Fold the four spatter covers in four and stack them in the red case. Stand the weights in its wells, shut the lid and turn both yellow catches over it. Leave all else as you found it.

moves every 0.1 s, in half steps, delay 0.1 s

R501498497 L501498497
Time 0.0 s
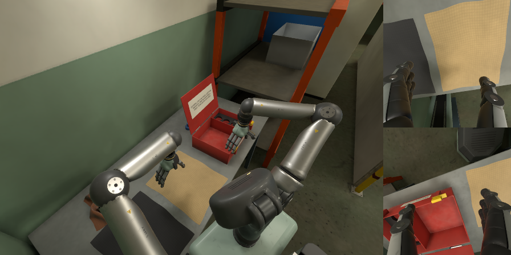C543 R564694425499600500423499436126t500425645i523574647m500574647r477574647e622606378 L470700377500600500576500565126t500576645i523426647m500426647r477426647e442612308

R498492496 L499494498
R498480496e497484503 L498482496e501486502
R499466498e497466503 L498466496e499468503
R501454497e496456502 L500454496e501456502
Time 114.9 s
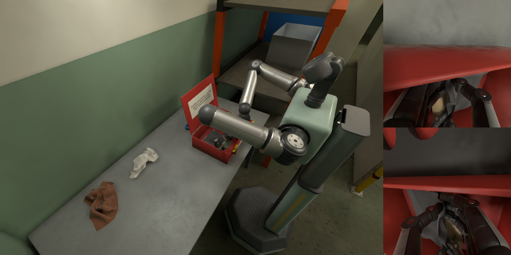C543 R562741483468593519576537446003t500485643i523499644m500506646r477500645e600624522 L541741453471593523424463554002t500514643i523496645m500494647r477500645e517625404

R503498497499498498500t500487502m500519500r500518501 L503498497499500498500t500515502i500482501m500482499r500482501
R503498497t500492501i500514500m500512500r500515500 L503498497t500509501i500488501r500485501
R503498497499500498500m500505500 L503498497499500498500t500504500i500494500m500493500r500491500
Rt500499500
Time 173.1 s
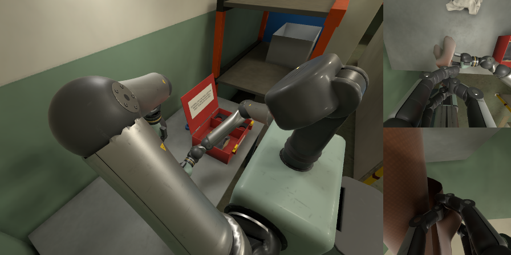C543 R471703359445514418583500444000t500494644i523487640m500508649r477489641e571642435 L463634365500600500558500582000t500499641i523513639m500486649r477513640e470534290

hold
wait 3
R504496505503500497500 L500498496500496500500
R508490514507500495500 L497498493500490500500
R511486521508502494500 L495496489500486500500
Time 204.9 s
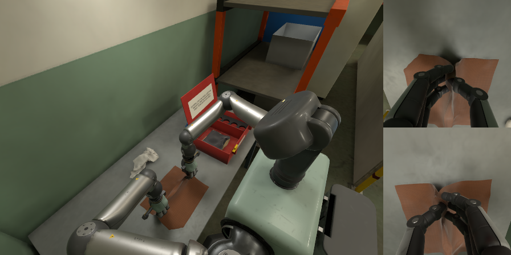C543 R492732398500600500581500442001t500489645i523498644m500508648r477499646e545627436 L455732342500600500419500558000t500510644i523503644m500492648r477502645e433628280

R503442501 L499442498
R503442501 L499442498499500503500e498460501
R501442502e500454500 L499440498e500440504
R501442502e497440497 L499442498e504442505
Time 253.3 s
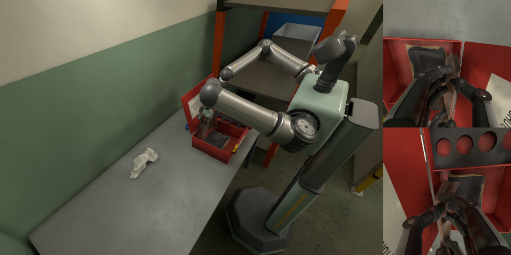C543 R536702501488599504581512443002t500487643i523494643m500506647r477497645e606596522 L516702473492599510420488558002t500515644i523503643m500495647r477503645e518597399

R510540493504500505500 L510540493504498505500
R518538486503500507500 L519536488505498507500
R525534483504502509500 L524534481506500508500
R531532480507500510500 L530532479506500508500
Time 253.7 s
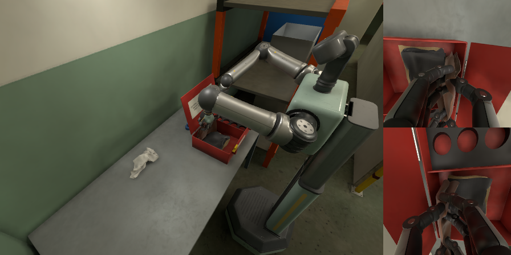C543 R538711499484598507580517443002t500487643i523494643m500506647r477497645e606601524 L518711471488598513420483557002t500515644i523503643m500495647r477503645e517602398

R530530479507500510500 L530532479506500508500
R532532478506500508500 L530534479506500508500
R530534479506500508500 L530534479508500508500i500501500
R530534479506500508500 L530534479508500508500
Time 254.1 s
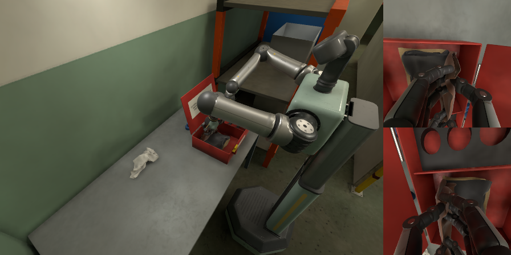C543 R544718495477597512579525444002t500487643i523494643m500506647r477497645e606605525 L524718467482597517421475556002t500515644i523503643m500495647r477503645e516607397

R530534479506500508500 L530532479506500508500
R531530480506500508500 L529532477504500509500
R532530478505500507500e488520492 L530532479505500507500
R532532478504500505500e485524489 L534532477504500505500
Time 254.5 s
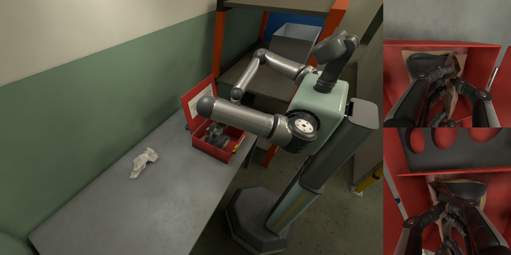C543 R550726490472595516577532445002t500487643i523494643m500506647r477497645e604610524 L530726462476595521423468555002t500515644i523503643m500495647r477503645e515612399

R530530479504500505500e496538500 L532530478502500506500
R532530478504500505500e498552505 L531530476502498506500
R533530480504502505500e500546500 L530530479504498505500e499538509
R529528481 L529528481502500504500e497548497
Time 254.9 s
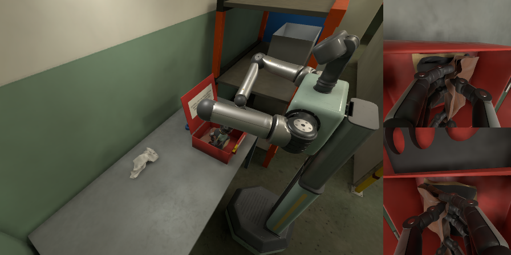C543 R557733486469593519576536446002t500487643i523494643m500506647r477497645e603619524 L537733457472593523424464554002t500515644i523504643m500495647r477503645e516618401

R524526481501500502500 L524526481501500502500
R520520485 L520522485
R517514488 L517516488
R510508493
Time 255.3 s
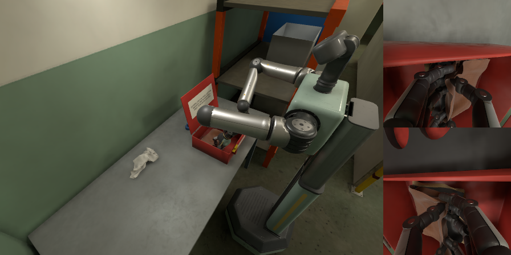C543 R562738482468593520575538446002t500487643i523494643m500506647r477497645e602624523 L541738454471593524425462554002t500515644i523504643m500495647r477503645e516625401

hold
L501498497
hold
hold
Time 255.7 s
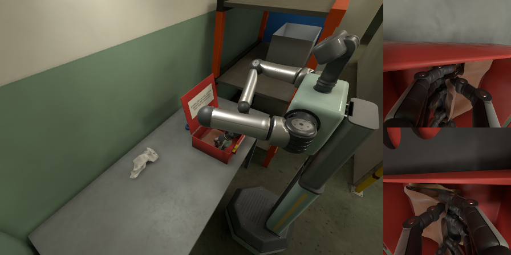C543 R562739482468593520575538446002t500487643i523494643m500506647r477497645e602624523 L542739454471593524425462554002t500515644i523504643m500495647r477503645e516625401

L502498499
L501498497
R501498497
hold
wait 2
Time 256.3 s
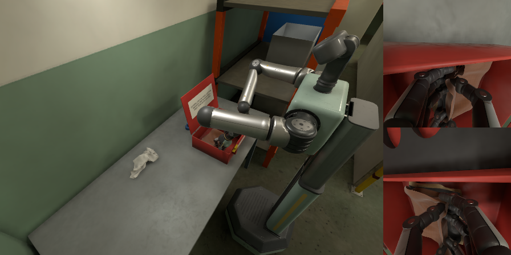C543 R562739482468593520575538446002t500487643i523494643m500506647r477497645e602624523 L542739453471593524425462554002t500515644i523504643m500495647r477503645e516625401

Rt500509497i500503501m500492497r500498498 Lt500489495i500498500m500508496r500502498
Rt500500499i500514503m500503499r500510501 L501498497t500498499i500487503m500496499r500490501
R503498497499500498500t500490502i500527504m500514500r500517501 Lt500508501i500481503m500485500r500482501
Rt500486502i500523502m500518499r500522501 L503498497499500498500t500512502i500478503m500481500r500478502
R503496497499500498500t500485503i500517501m500517500r500518501 Lt500514502i500482501m500482500r500482501
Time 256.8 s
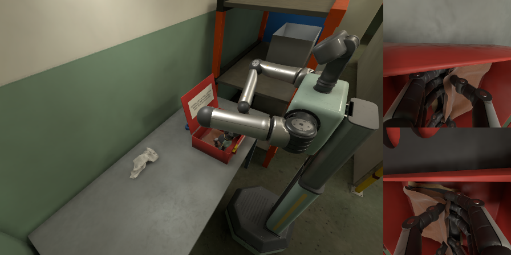C543 R562739481469593519576537446016t500482644i523513646m500516647r477510646e602624523 L542739453471593524424463554016t500518644i523488646m500485647r477490646e516625400

Rt500491502i500512501m500510500r500516501 L504498498499500498500t500509501i500487501m500489500r500485501
R504498498499500498500m500504500r500509500 L504498498497500499500t500504500m500496500
R504498498t500499500i500505500r500505500 L504496498m500499500
R503496497499500498500i500502500 L504496498499500498500r500498500
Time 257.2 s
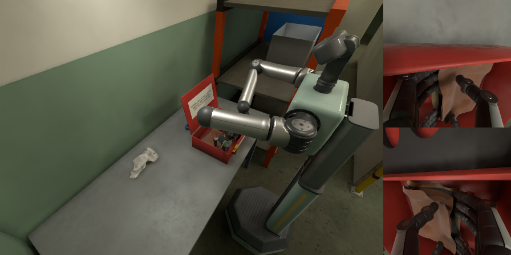C543 R563739481470593519576535446034t500473645i523524647m500525646r477524646e602624523 L542739453472593522424464554034t500527645i523476647m500475646r477475647e516625401

L503498497
hold
L503498497
R504498498
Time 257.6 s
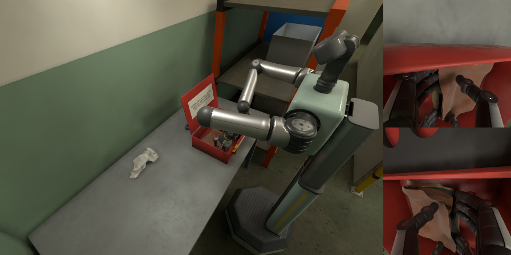C543 R563739481470594518576535446034t500473645i523525647m500525646r477525646e602623523 L543739452473594522424465554034t500526645i523476647m500475646r477475647e516625400

hold
hold
hold
R502498499497500499500 L502498499499500498500
R505500496495500493500 L506500498496500495500
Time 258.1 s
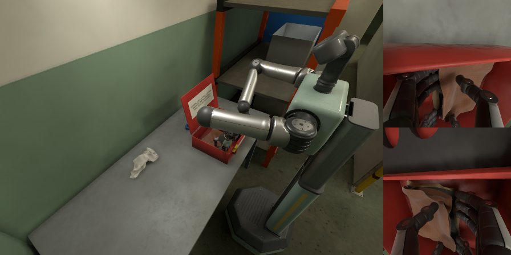C543 R563739481470594518576535446034t500473645i523525647m500525646r477525646e602623523 L543739452473594522424465554034t500526645i523476647m500475646r477475647e516625400

R508500494493500490500 L508500494492500491500
R513500490489500485500 L513500490488500483500
R517500488485500480500 L517500488485500480500
R519500488484500477500 L521500487484500477500
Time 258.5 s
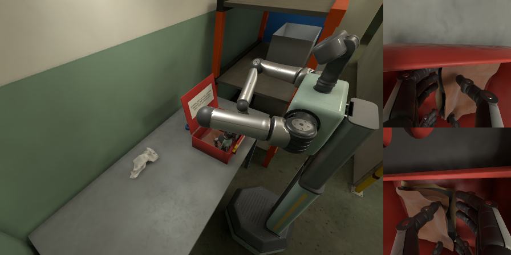C543 R565739479479597511579523444034t500473645i523525647m500525646r477525646e604623525 L545739451482597516421477556034t500526645i523475647m500475646r477475647e515624398

R519496488483500475500 L519496488483500475500
R516484491485500480500 L513484490485500480500
R509470496491500489500 L508468494491500489500
R504458498495500493500 L505458496494500492500
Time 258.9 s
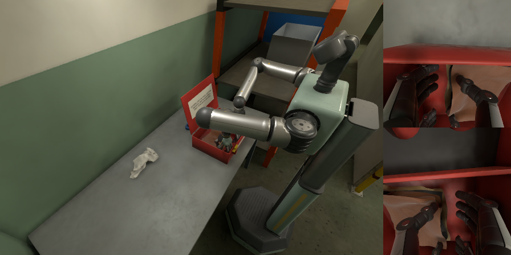C543 R569737477495600500581504442034t500473645i523525647m500525646r477525646e606621527 L548737449498600504419496558034t500526645i523475647m500475646r477475647e514622397

R502454499498500494500e503464501 L502454499496500495500e498464494
R499452503498500494500 L498454501497500497500
R497454508 L492454501
R496454510 L487452501
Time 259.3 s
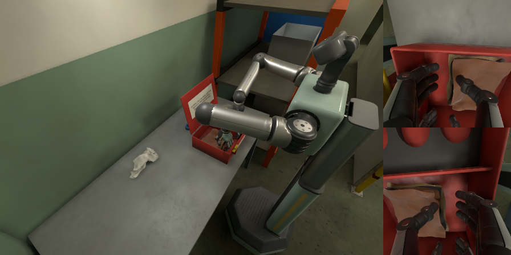C543 R568727477499600497581500442034t500473645i523525647m500525646r477525646e608613528 L548727449501600502418500558034t500526645i523475647m500475646r477475647e514615395

R494454511502500499500 L488454503
R494456511 L487456501498500501500
R494456511 L487454501
R495454513502500499500 L487454501498500501500
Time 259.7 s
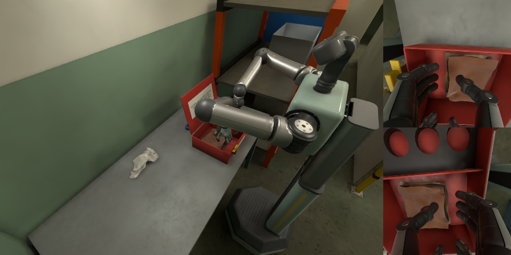C543 R567717480499600498581500442034t500473645i523525647m500525646r477525646e610607529 L545717449501600501418500558034t500526645i523475647m500475646r477475647e513608392

R495454513 L486454504
R494456511e508466499 L488456503498500501500
R494454511502500499500 L487456501
R494456511 L488456503
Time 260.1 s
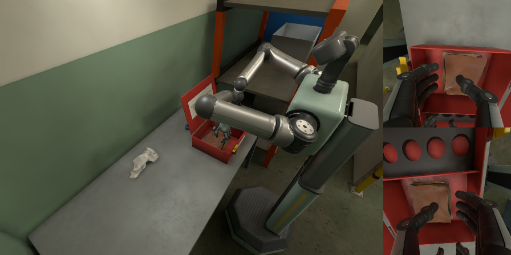C543 R565707483499600499581500442034t500473645i523525647m500525646r477525646e612599529 L542708450501600500418501558034t500526645i523475647m500475646r477475647e514602390

R495462509 L490460502
R497470508 L492468501498500501500
R498476505 L494478501e505480502
R499488503 L497488499e503490501
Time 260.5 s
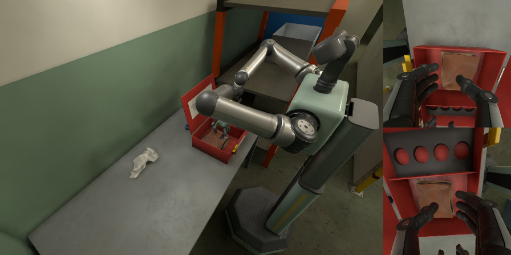C543 R564700485500600499581500442034t500473645i523525647m500525646r477525646e614595529 L539700451501600500418501558034t500526645i523475647m500475646r477475647e515597389

Le501498502
R502498499
R502498499502500499500
hold
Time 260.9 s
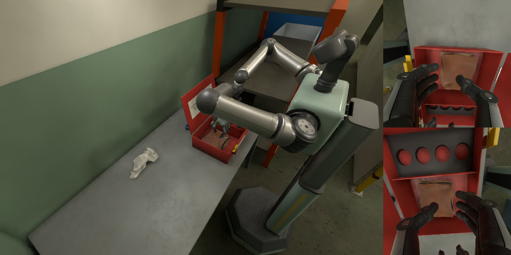C543 R564699485500600499581500442034t500473645i523525647m500525646r477525646e614595529 L539699451501600499418501558034t500526645i523475647m500475646r477475647e515596389

hold
L502498499
R502488499e500492500 L502488499e502492504
R502472499e500476500 L502472499e501476502
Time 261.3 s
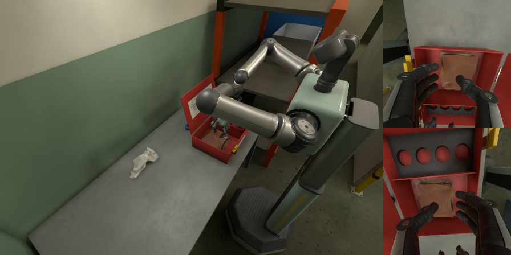C543 R564699485500600500581500442034t500473645i523525647m500525646r477525646e614594529 L539699451501600499418501558034t500526645i523475647m500475646r477475647e515596389

R501458497e500464500 L504458498e501464502
R503450497e500458500 L504450498e500456500
R504448498e500456500 L502448499e501456502
R502454499e500458500 L502454499e501458502
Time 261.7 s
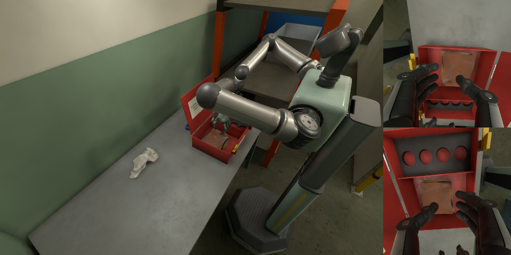C543 R564689485500600500581500442034t500473645i523525647m500525646r477525646e615585529 L539689451501600499418501558034t500526645i523475647m500475646r477475647e515586388

R502462499e497464499 L502462499e501464502
R502468499e497468499 L502466499e499468503
R502476499e496472500 L502476499e498472505
Le498488505
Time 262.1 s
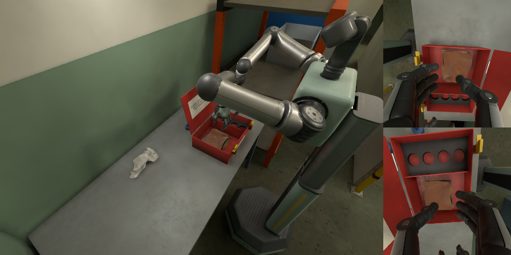C543 R564681485500600500581500442034t500473645i523525647m500525646r477525646e614577529 L539681451501600499418501558034t500526645i523475647m500475646r477475647e515579389

L501498497
hold
L502496499
hold
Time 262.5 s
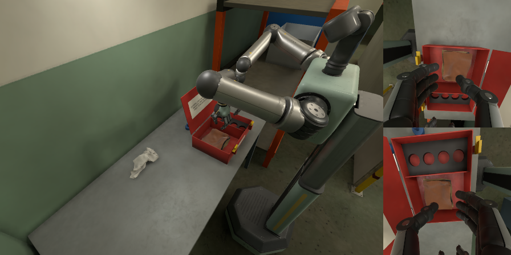C543 R564681485500600500581500442034t500473645i523525647m500525646r477525646e614577529 L539681451501600499418501558034t500526645i523475647m500475646r477475647e515578389

B500501500
B501506498
B502514496
B503522493
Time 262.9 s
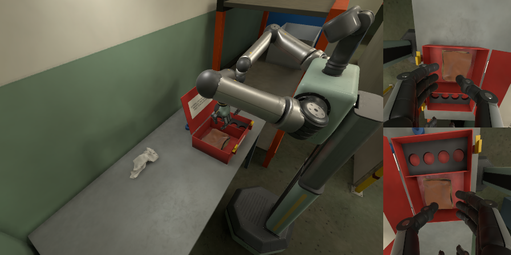C543 R563681484500600499581500441034t500473645i523525647m500525646r477525646e613577527 L538681450500600499419501558034t500526645i523475647m500475646r477475647e513578388

B503529491
B504537489
R499498494 B505543487
B506549485
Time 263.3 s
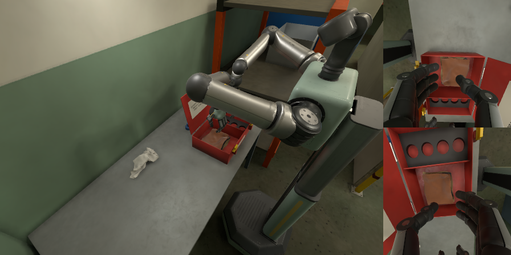C543 R554681475500600500579500439034t500473645i523525647m500525646r477525646e606577516 L528681441500600499421501561034t500526645i523475647m500475646r477475647e502578380

B507554483
B508560481
B509562481
B509566480
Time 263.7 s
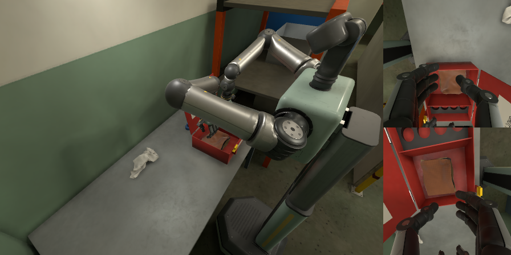C543 R541681462500600500575500434034t500473645i523525647m500525646r477525646e595577500 L513681429500600499424501565034t500526645i523475647m500475646r477475647e483578370

B509567480
B509568479
B509567479
B509566479
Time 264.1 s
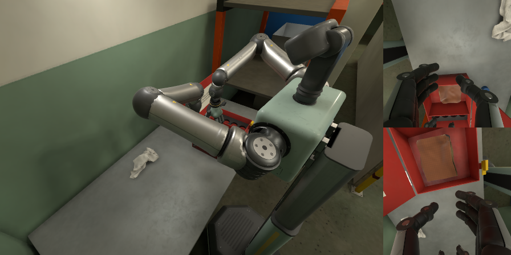C543 R524681446500600500571500430034t500473645i523525647m500525646r477525646e580577481 L494681416501600499428501570034t500526645i523475647m500475646r477475647e460578359

B509566480
B508561481
B507558482
B507554483
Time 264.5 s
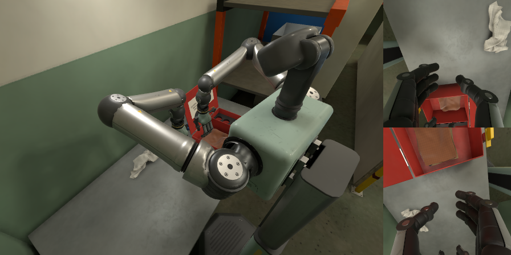C543 R507681433500600500567500426034t500473645i523525647m500525646r477525646e566577465 L476681405501600499433501574034t500526645i523475647m500475646r477475647e439578350

B506549485
B505542487
B504535489
B504528491
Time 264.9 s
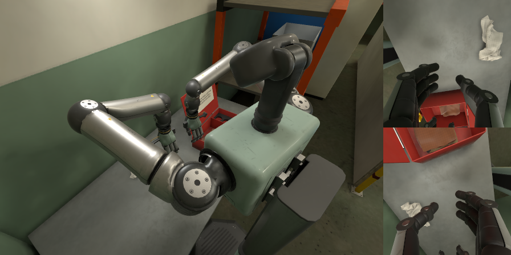C543 R495681424500600500564500423034t500473645i523525647m500525646r477525646e555577454 L462681397501600499436501577034t500526645i523475647m500475646r477475647e424578344

B503521494
B501513496
hold
hold
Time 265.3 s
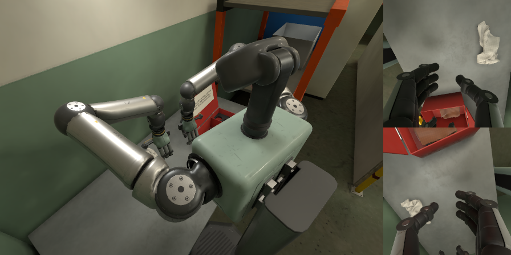C543 R491681422500600500563500422034t500473645i523525647m500525646r477525646e552577451 L458681395501600499437501578034t500526645i523475647m500475646r477475647e419578342

hold
hold
hold
hold
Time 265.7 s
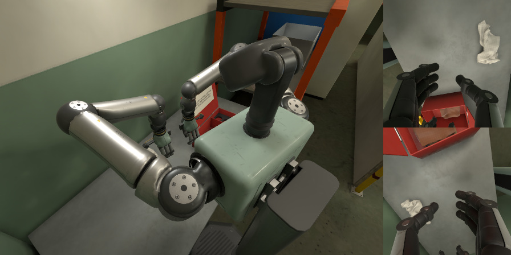C543 R492681422500600500563500422034t500473645i523525647m500525646r477525646e552577451 L459681396500600499437501578034t500526645i523475647m500475646r477475647e419578342

hold
hold
hold
hold
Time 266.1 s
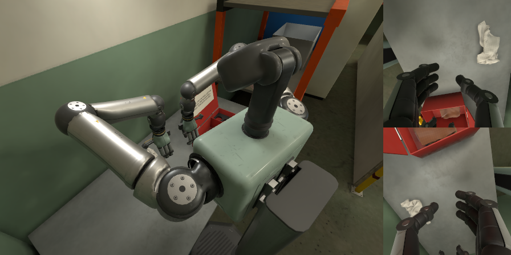C543 R492681422500600500563500422034t500473645i523525647m500525646r477525646e552577451 L459681395500600499437501578034t500526645i523475647m500475646r477475647e419578342

L491504499500494500500t500499500i500502500m500501500r500502500
L480510500500486500500t500498500
L468518503500478500500t500493498i500504499m500504499r500504499
L461522506500474500500t500499500i500501500m500501500r500501500
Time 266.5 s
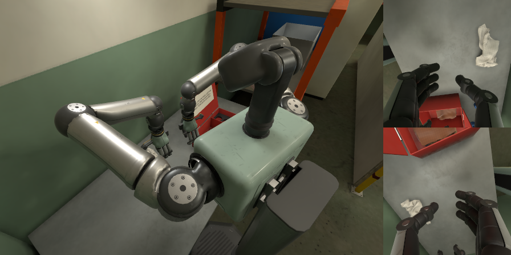C543 R492681422500600500563500422034t500473645i523525647m500525646r477525646e552577451 L455683396501600499430501571031t500525645i523477647m500476646r477477647e417580341

L457526505500470500500m500501500
L454526504502468499500i500499500
L452526505502466499500
L452528505500466500500
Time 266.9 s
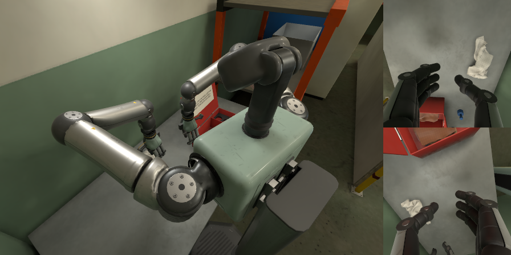C543 R492681422500600500563500422034t500473645i523525647m500525646r477525646e552577451 L446689397501600499417501555030t500524645i523478647m500477646r477477647e415584339

L450528506500466500500
L452528505500468500500
L452526505501466502500
L452528505501466502500
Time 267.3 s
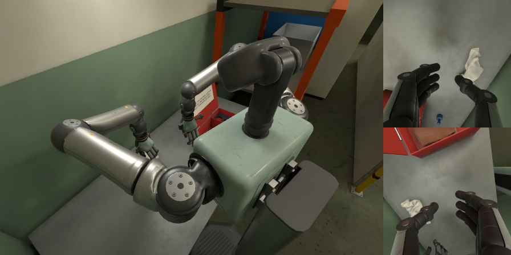C543 R492681422500600500563500422034t500473645i523525647m500525646r477525646e552577451 L433696399502600499404502529030t500525645i523477646m500477646r477477647e413591336

L453526507500466500500
L453528507500466500500e499518503
L455530506502468499500
L457532505500468500500
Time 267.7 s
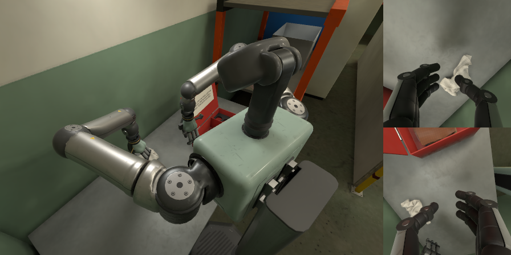C543 R492681422500600500563500422034t500473645i523525647m500525646r477525646e552577451 L422703400502600500400502504030t500525645i523477646m500477646r477477647e412595336

L459536506500466500500
L462542508501466502500
L464548507501466502500
L468550507500466500500
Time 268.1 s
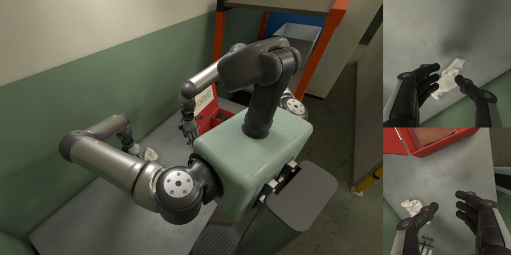C543 R492681422500600500563500422034t500473645i523525647m500525646r477525646e552577451 L413712402502600500402502478030t500525645i523477646m500477646r477477647e413603337

L469552509500466500500
L471554508501468502500
L473550507501470502500
L475544507503472501500
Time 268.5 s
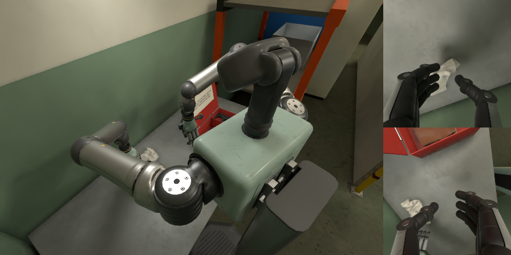C543 R492681422500600500563500422034t500473645i523525647m500525646r477525646e552577451 L406724404502600500411501455030t500525645i523477646m500477646r477477647e415612341

L480536504503476501500
L486524502500484500500
L494510502500492500500
L500502500
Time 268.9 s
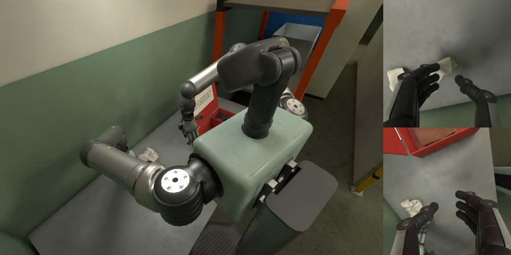C543 R492681422500600500563500422034t500473645i523525647m500525646r477525646e552577451 L402730405502600501417502444030t500525645i523477646m500477646r477477647e418618343

hold
hold
L503506497
L506514498
L508522499
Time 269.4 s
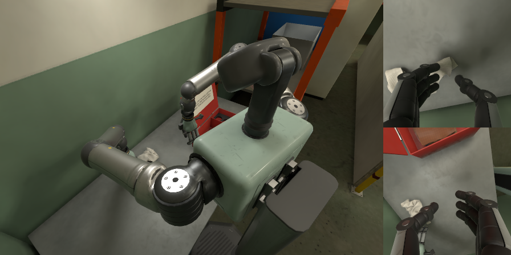C543 R492681422500600500563500422034t500473645i523525647m500525646r477525646e552577451 L403732405502600501418502443030t500525645i523477646m500477646r477477647e418619344

L508528499
L508534499
L506536499
L506536498
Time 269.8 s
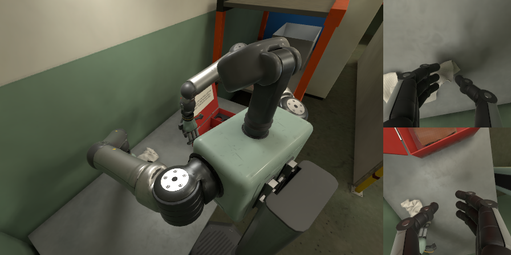C543 R492681422500600500563500422034t500473645i523525647m500525646r477525646e552577451 L404740405502600501418502443030t500525645i523477646m500477646r477477647e421624346

L503532497
L503526497
L504516498
L503508497
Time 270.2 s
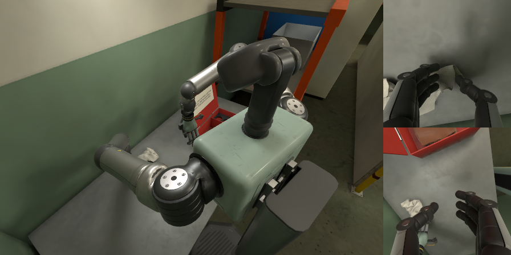C543 R492681422500600500563500422034t500473645i523525647m500525646r477525646e552577451 L404746405502600501417502444030t500525645i523477646m500477646r477477647e424629348

hold
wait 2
L503500497
L505502496501498502500
L506502493
